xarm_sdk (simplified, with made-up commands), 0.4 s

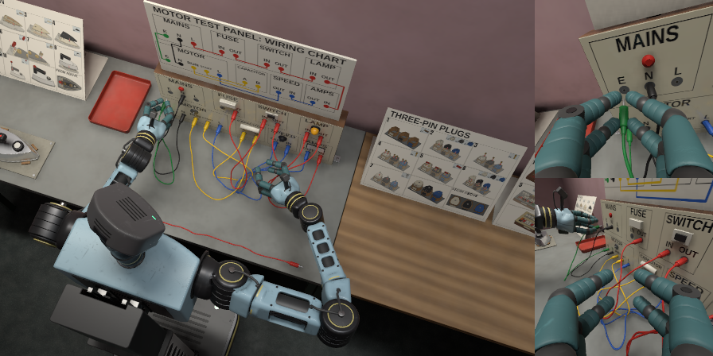R 449 -207 210, 55 78 -29, 82 -58 -1, 22, tips 19 -19 131, 19 19 131, -19 19 131, -19 -20 131. L 557 167 192, 95 8 -29, 2 -98 -21, 3, tips 19 9 131, 19 -10 131, -19 -12 132, -19 12 132. Base. Camera -172 -384 1682, 38 10 -92, 32 -95 2
right.set_servo_cartesian([449.1, -206.9, 209.7, -178.9, -73.1, 53.7])
right.set_gripper_position(171)
right.move_thumb(18.5, -19.5, 130.8)
right.move_index(18.6, 19.2, 130.8)
right.move_middle(-18.6, 19.1, 130.7)
right.move_ring(-18.6, -19.6, 130.9)
left.set_servo_cartesian([557.4, 166.8, 191.9, -143.3, -69.0, -33.9])
left.set_gripper_position(25)
left.move_thumb(18.6, 9.5, 131.3)
left.move_index(18.6, -10.0, 130.9)
left.move_middle(-18.6, -11.6, 131.6)
left.move_ring(-18.6, 11.5, 131.7)
base.move(0.0, 0.0, 0.0)

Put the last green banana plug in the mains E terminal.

right.set_servo_cartesian([449.1, -207.0, 209.6, -178.9, -73.0, 53.7])
right.move_thumb(18.5, -19.6, 130.9)
right.move_index(18.6, 19.5, 130.9)
right.move_middle(-18.6, 19.8, 130.6)
right.move_ring(-18.6, -20.0, 131.0)
left.set_servo_cartesian([569.7, 167.6, 190.2, -143.4, -69.4, -33.8])
left.set_gripper_position(23)
left.move_middle(-18.6, 9.5, 121.7)
left.move_ring(-18.6, -9.5, 121.7)
base.move(0.0, 0.1, 0.0)
